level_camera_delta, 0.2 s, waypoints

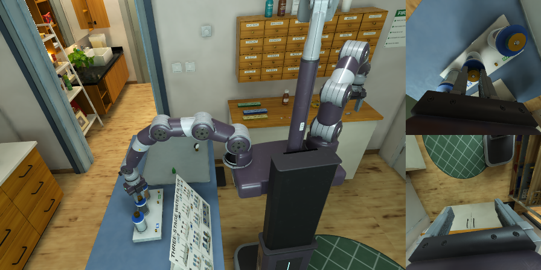R 716 685 1096, 0 100 0, -99 0 -10, 94. L -386 961 802, 0 100 0, 73 0 68, 27. Base. Camera 1111, -4 59 81, 100 6 0

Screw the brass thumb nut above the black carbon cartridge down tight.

R500500500 L500500499500552500495 B500500500
